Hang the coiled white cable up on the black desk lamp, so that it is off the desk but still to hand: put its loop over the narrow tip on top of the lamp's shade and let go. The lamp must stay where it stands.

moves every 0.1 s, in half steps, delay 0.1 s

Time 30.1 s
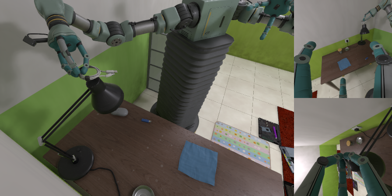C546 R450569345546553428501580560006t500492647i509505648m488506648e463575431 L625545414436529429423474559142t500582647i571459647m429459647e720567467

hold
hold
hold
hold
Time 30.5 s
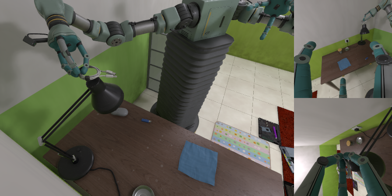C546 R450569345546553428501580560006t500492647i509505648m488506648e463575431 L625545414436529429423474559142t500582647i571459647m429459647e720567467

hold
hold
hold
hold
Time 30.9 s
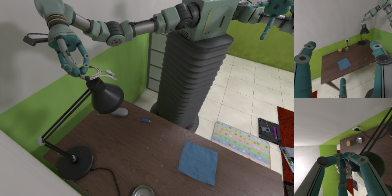C546 R450569344546553428501580560006t500492647i509505648m488506648e463575431 L625545414436529429423474559142t500582647i571459647m429459647e720567467

hold
hold
hold
hold
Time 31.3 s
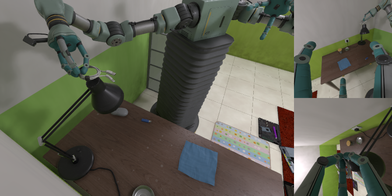C546 R450569344546553428501580560006t500492647i509505648m488506648e463575431 L625545414436529429423474559142t500582647i571459647m429459647e720567467

hold
hold
hold
hold
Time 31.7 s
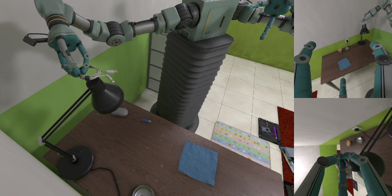C546 R450569344546553428501580560006t500492647i509505648m488506648e463575431 L625545414436529429423474559142t500582647i571459647m429459647e720567467

hold
hold
hold
hold
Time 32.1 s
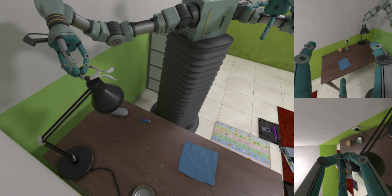C546 R450569345546553428501580560006t500492647i509505648m488506648e463575431 L625545414436529429423474559142t500582647i571459647m429459647e720567467

hold
hold
hold
hold
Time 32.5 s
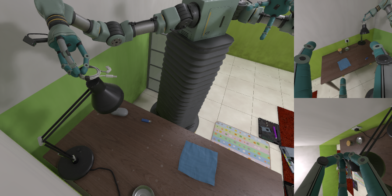C546 R450569345546553428501580560006t500492647i509505648m488506648e463575431 L625545414436529429423474559142t500582647i571459647m429459647e720567467

hold
hold
hold
hold
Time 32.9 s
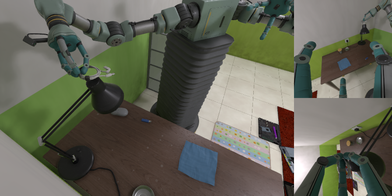C546 R450569345546553428501580560006t500492647i509505648m488506648e463575431 L625545414436529429423474559142t500582647i571459647m429459647e720567467

hold
hold
hold
hold
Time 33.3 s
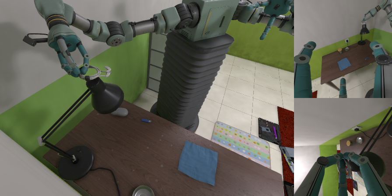C546 R450569345546553428501580560006t500492647i509505648m488506648e463575431 L625545414436529429423474559142t500582647i571459647m429459647e720567467

hold
hold
hold
hold
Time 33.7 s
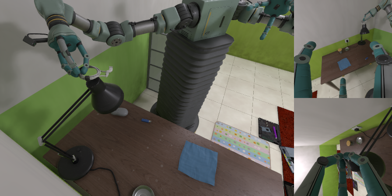C546 R450569345546553428501580560006t500492647i509505648m488506648e463575431 L625545414436529429423474559142t500582647i571459647m429459647e720567467

hold
hold
hold
hold
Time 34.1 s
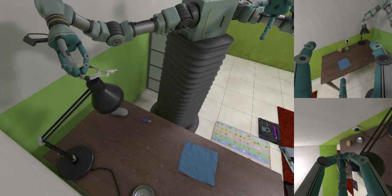C546 R450569345546553428501580560006t500492647i509505648m488506648e463575431 L625545414436529429423474559142t500582647i571459647m429459647e720567467

hold
hold
hold
hold
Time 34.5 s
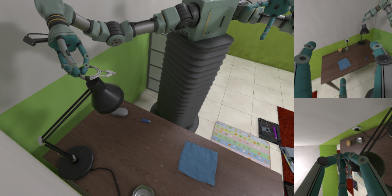C546 R450569345546553428501580560006t500492647i509505648m488506648e463575431 L625545414436529429423474559142t500582647i571459647m429459647e720567467

hold
hold
hold
hold
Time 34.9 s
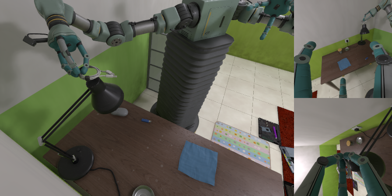C546 R450569345546553428501580560006t500492647i509505648m488506648e463575431 L625545414436529429423474559142t500582647i571459647m429459647e720567467

hold
hold
R503500503504498501500
R506504503507496501500
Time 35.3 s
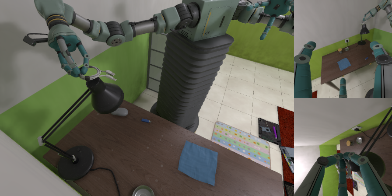C546 R450569345546553428501580560006t500492647i509505648m488506648e463575431 L625545414436529429423474559142t500582647i571459647m429459647e720567467

R506506503510494504500
R506506503510494504500
R506504503510496504500
R506504503510496501500
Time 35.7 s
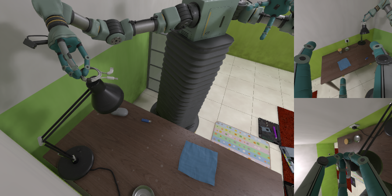C546 R451571344547558433497577564006t500492647i509505648m488506648e463573430 L625545414436529429423474559142t500582647i571459647m429459647e720567467

R506508503510496501500
R506510506508496503500
R506514506
R504514507
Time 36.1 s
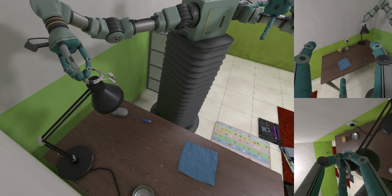C546 R452573345547563438494573569006t500492647i509505648m488506648e463570428 L625545414436529429423474559142t500582647i571459647m429459647e720567467

R503512506501500499500
R500510506501500496500
R499506504
R499504504500502494500
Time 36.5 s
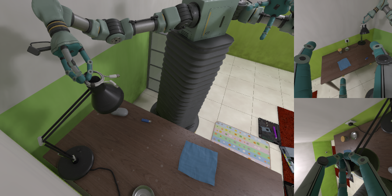C546 R452576345548563439495572569006t500492647i509505648m488506648e463572429 L625545414436529429423474559142t500582647i571459647m429459647e720567467

R499502504503502494500
R497502503503502494500
R497502503503500494500
R497502503501500496500
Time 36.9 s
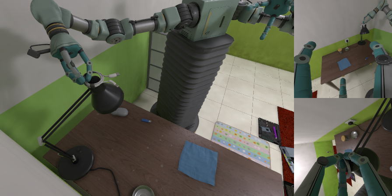C546 R451577345550562439498571570006t500492647i509505648m488505648e463572429 L625545414436529429423474559142t500582647i571459647m429459647e720567467

R497502503501500496500
R497502503501502496500
hold
hold
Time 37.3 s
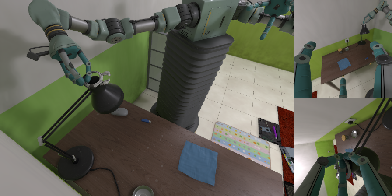C546 R451578345551561440500570571006t500492647i509505648m488505648e463571428 L625545414436529429423474559142t500582647i571459647m429459647e720567467

hold
hold
hold
hold
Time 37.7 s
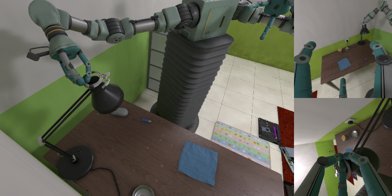C546 R450578345551561440501570571006t500492647i509505648m488505648e463571428 L625545414436529429423474559142t500582647i571459647m429459647e720567467

hold
hold
hold
hold
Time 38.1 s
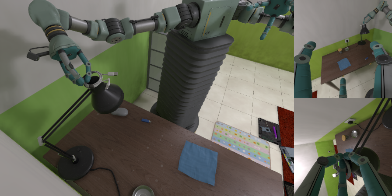C546 R450578345551561440501570571006t500492647i509505648m488505648e463571428 L625545414436529429423474559142t500582647i571459647m429459647e720567467

hold
hold
hold
hold
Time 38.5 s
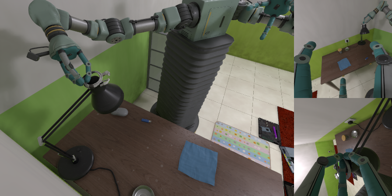C546 R450578345551561440501570571006t500492647i509505648m488505648e463571428 L625545414436529429423474559142t500582647i571459647m429459647e720567467

hold
hold
hold
hold
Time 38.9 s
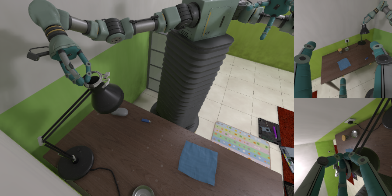C546 R450578345551561440501570571006t500492647i509505648m488505648e463571428 L625545414436529429423474559142t500582647i571459647m429459647e720567467

hold
hold
hold
hold
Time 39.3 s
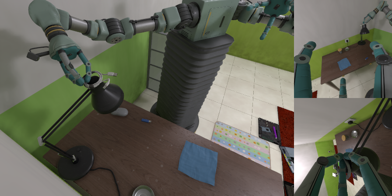C546 R450578345551561440501570571006t500492647i509505648m488505648e463571428 L625545414436529429423474559142t500582647i571459647m429459647e720567467

hold
hold
hold
hold
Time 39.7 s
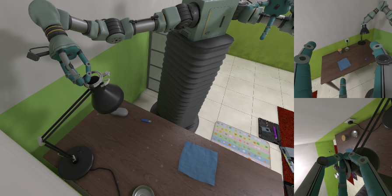C546 R450578345551561440501570571006t500492647i509505648m488505648e463571428 L625545414436529429423474559142t500582647i571459647m429459647e720567467

hold
hold
hold
hold
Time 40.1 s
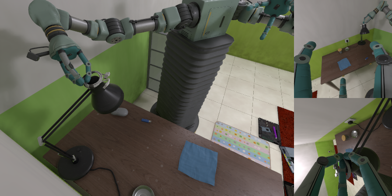C546 R450578345551561440501570571006t500492647i509505648m488505648e463571428 L625545414436529429423474559142t500582647i571459647m429459647e720567467

R501496504t500505497i492496495m510496495
R501494504t500497498i500500497m503500497
R500494503t500489499i508505499m495505498
R500494503t500486500i510507500m493506499
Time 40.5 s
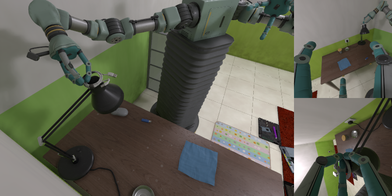C546 R450578345551561440501570571007t500490646i510504646m487505647e463571428 L625545414436529429423474559142t500582647i571459647m429459647e720567467

R500494503i510508501m492507500
Ri506504500m493505500
R501494504i502501500m498502500
R501494504
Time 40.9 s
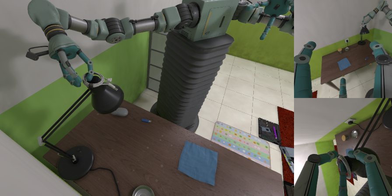C546 R450578345551561439501570571031t500477647i520512646m480512646e463570428 L625545414436529429423474559142t500582647i571459647m429459647e720567467

Rm501499500
hold
hold
hold
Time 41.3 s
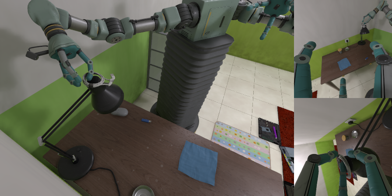C546 R450577345551561439501570571030t500477647i520511647m480511646e463570428 L625545414436529429423474559142t500582647i571459647m429459647e720567467

hold
hold
hold
hold
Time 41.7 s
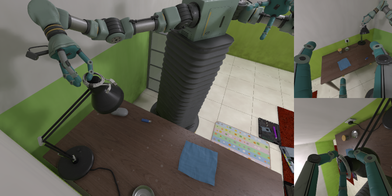C546 R450577345551561439501570571030t500477647i520511647m480511646e463570428 L625545414436529429423474559142t500582647i571459647m429459647e720567467

hold
hold
hold
hold
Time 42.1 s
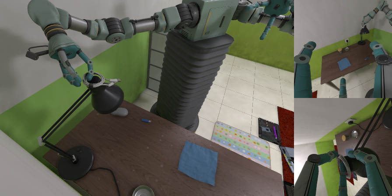C546 R450577345551561439501570571030t500477647i520511647m480511646e463570428 L625545414436529429423474559142t500582647i571459647m429459647e720567467

hold
hold
hold
hold
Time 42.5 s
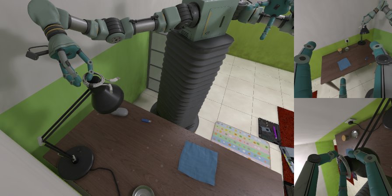C546 R450577345551561439501570571030t500477647i520511647m480511646e463570428 L625545414436529429423474559142t500582647i571459647m429459647e720567467

hold
hold
hold
hold
